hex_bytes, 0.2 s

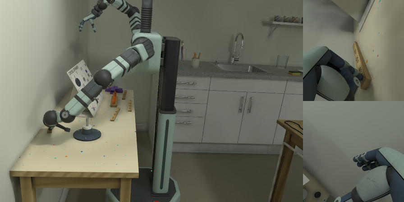R -430 155 1927, 0 100 0, -100 0 -7, 81, tips 13 -10 103, 18 89 104, 3 90 105, -11 90 102. L -475 601 1262, -37 88 30, 14 37 -92, 0, tips 17 -37 68, 14 -42 105, 5 -37 63, -8 -34 56. Base. Camera 620, 2 31 95, 100 -7 0

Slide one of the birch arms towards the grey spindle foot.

8057FF7FE80080080000080080080080080080080080080080080080084E89E7A6800800800FFF80080080080480C7F7800800800800800800800800800
